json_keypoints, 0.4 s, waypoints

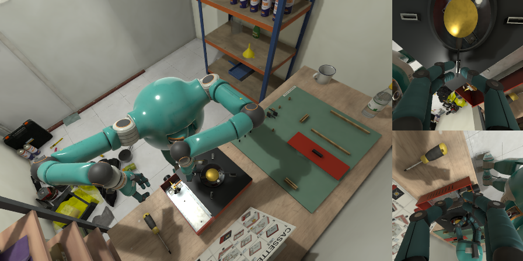R 359 -262 201, 7 26 -96, -98 19 -2, 17, tips 0 -18 145, 12 17 147, -12 16 146. L 361 -64 124, -5 5 -100, 82 -57 -7, 11, tips 0 14 145, 12 -14 147, -12 -13 146. Base. Camera 719 -118 972, -53 18 -83, 49 86 -13
{"right": {"points": [350.9, -292.3, 316.6, 377.1, -265.2, 201.1, 340.4, -258.2, 200.5], "thumb": [0.0, -17.7, 145.3], "index": [11.5, 17.2, 146.8], "middle": [-11.5, 16.4, 146.4]}, "left": {"points": [367.6, -70.1, 243.9, 374.0, -72.6, 123.1, 348.8, -55.3, 125.3], "thumb": [0.0, 14.4, 145.4], "index": [11.5, -13.5, 146.7], "middle": [-11.5, -13.3, 146.2]}, "base": [0.0, 0.0, 0.000]}

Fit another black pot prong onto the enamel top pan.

{"right": {"points": [350.8, -292.3, 316.9, 377.1, -265.3, 201.4, 340.1, -258.2, 200.8], "thumb": [0.0, -17.3, 145.0], "index": [11.5, 18.0, 146.7], "middle": [-11.5, 17.3, 146.1]}, "left": {"points": [367.5, -70.3, 261.4, 374.3, -73.0, 140.6, 348.6, -55.4, 142.8], "thumb": [0.0, 14.3, 145.5], "index": [11.5, -13.1, 146.6], "middle": [-11.5, -12.7, 146.3]}, "base": [0.0, 0.2, 0.000]}
